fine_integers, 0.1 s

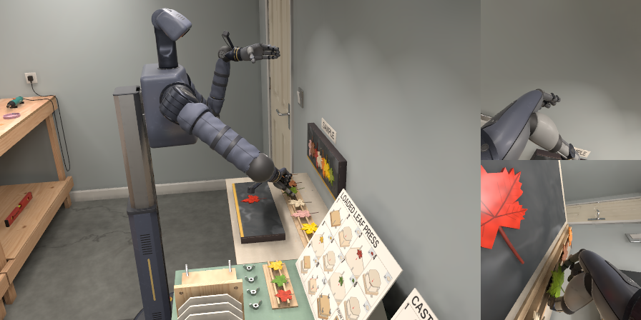R 506 -2 38, 70 -3 -71, 6 100 1, 36, tips 15 11 125, 15 81 126, 6 44 70, -10 41 63, -21 40 57. L 463 224 579, 28 -94 -21, -93 -20 -32, 96, tips 15 12 123, 21 -106 124, 4 -106 125, -13 -107 122, -28 -104 102. Camera 45 -1626 857, 14 92 -37, 98 -17 -5
50613,-193,3787,830,23628,-140,3632,1512,1125,12468,1471,8143,12558,610,4372,7034,-974,4058,6264,-2139,4002,5682,46322,22427,57858,14386,-14984,14910,9600,1502,1195,12310,2112,-10563,12425,397,-10616,12531,-1257,-10692,12154,-2813,-10438,10222

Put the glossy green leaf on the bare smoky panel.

50651,-228,5592,818,23613,-144,3279,1496,1336,12464,1570,7845,12558,608,4371,7022,-983,4086,6277,-2114,4006,5681,46307,22423,57863,14387,-14984,14911,9600,1502,1195,12310,2112,-10563,12425,397,-10616,12531,-1257,-10692,12153,-2813,-10437,10222
